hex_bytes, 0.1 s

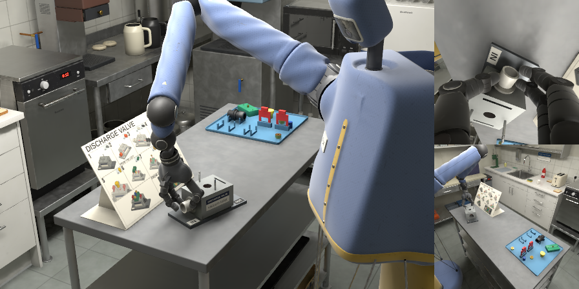R -120 965 1707, 21 96 17, -88 11 46, 33, tips 0 -24 171, 15 33 178, -15 30 181. Base. Camera 1025, -1 40 91, 100 2 0

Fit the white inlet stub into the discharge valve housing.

80C80476F800800800C42800800800800800800800800800800800800
